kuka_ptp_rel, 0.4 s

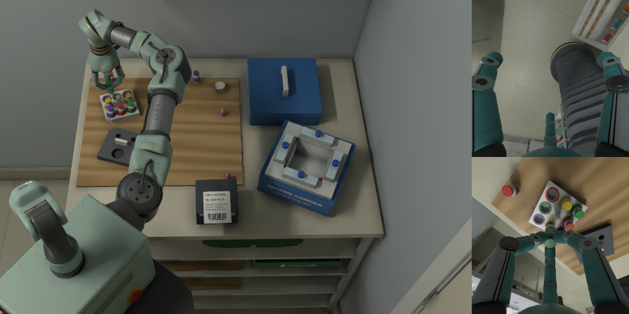R joints 105 66 -115 71 -110 98 7, 493 -550 961, 0 1 -100, -83 55 1, 13, tips 0 -14 146, 12 7 146, -13 7 146. L joints 106 22 -89 104 -112 114 -46, 449 56 1085, 0 0 -100, 0 -100 0, 142, tips 0 82 147, 71 -41 147, -71 -41 147. Torso joints 380. Base. Camera -466 174 2362, 29 -45 -84, -80 -59 4

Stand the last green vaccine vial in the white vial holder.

R: PTP_REL {A1 -4.38, A2 -1.82, A3 -1.29, A4 -5.69, A5 4.63, A6 -5.84, A7 -1.82}
R: GRIP(0.4)
L: PTP_REL {A1 0.03, A2 0.07, A3 0.06, A4 0.20, A5 0.01, A6 0.02, A7 0.13}
